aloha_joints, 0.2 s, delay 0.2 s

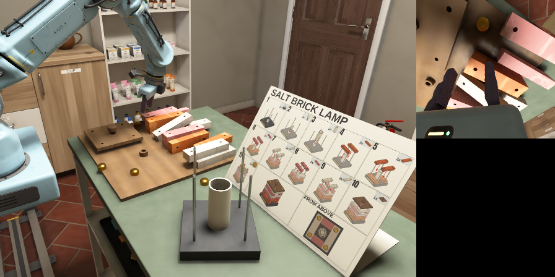R joints -5 51 19 92 -16 53 54, 570 196 109, -17 18 -97, 75 66 0, 49. Torso joints 574. Base. Camera 119 -842 544, 51 73 -46, 83 -56 2
[-0.083, 0.882, 0.325, 1.604, -0.281, 0.919, 0.940, 0.68, 0.574, 0.000, 0.000, 0.000]

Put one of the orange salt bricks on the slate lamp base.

[-0.016, 0.868, 0.352, 1.657, -0.137, 0.831, 1.106, 0.68, 0.574, 0.000, 0.000, 0.000]
